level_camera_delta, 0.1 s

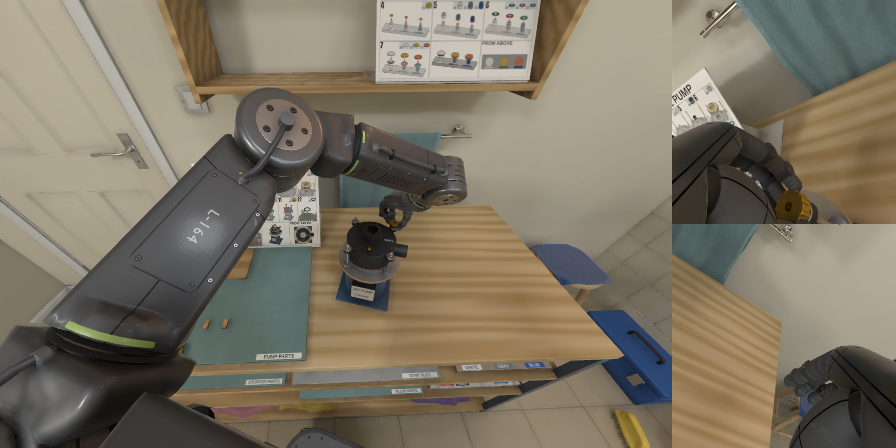R 476 231 146, 0 100 0, 31 0 95, 81, tips 13 -10 103, 18 89 104, 3 90 105, -11 90 102, -24 88 86. L 152 386 434, 0 100 0, 51 0 -86, 20, tips 13 -23 105, 20 -54 105, 6 -56 105, -8 -34 55, -18 -33 50. Base. Head 18 42. Camera 614, 0 67 74, 100 0 0

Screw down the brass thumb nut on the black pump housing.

R500500500500500500500 L499501500500501500482t503476491i498510496m499510496r500500498l501500499 B500500500
